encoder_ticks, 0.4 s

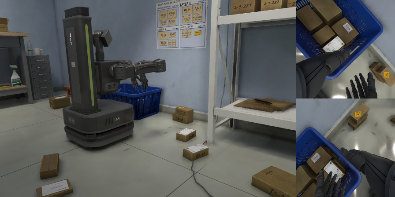R joints 95 25 -93 103 -98 67 -12, 518 53 367, 18 83 -54, 23 -56 -79, 31, tips 57 74 72, 27 113 89, 5 121 93, -18 114 89, -40 96 77. L joints 97 44 -95 111 -93 65 -23, 518 61 366, 18 -82 -54, -21 -57 80, 31, tips 58 -74 73, 27 -113 89, 4 -121 93, -18 -114 90, -39 -96 78. Torso joints 56. Base. Camera -908 -1395 673, 71 67 -22, 69 -73 -3
3134,2337,993,3218,933,2806,1915,31,57,74,72,27,113,89,5,121,93,-18,114,89,-40,96,77,3154,2553,966,3311,987,2784,1792,31,58,-74,73,27,-113,89,4,-121,93,-18,-114,90,-39,-96,78,56,0,0,2048

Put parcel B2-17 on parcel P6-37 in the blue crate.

3142,2614,998,3442,919,2802,1857,31,58,74,72,27,113,89,5,121,93,-18,114,89,-40,96,77,3166,2350,974,3335,873,2808,2036,31,58,-74,73,28,-114,88,4,-121,94,-19,-114,90,-39,-96,78,56,0,0,2048
